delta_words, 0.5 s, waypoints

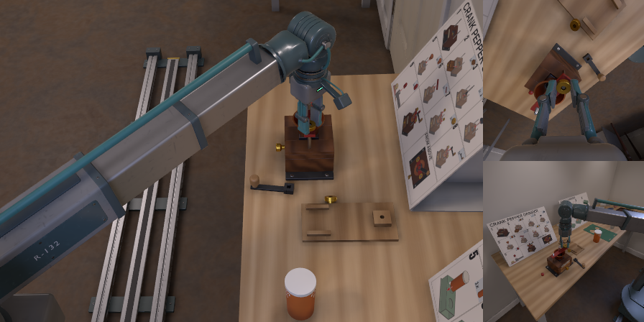R 82 942 987, 0 100 0, -76 0 -66, 24. Camera 1096, -5 73 68, 100 7 0

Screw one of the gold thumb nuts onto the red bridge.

R down 1 away 1 cw 70 close 12
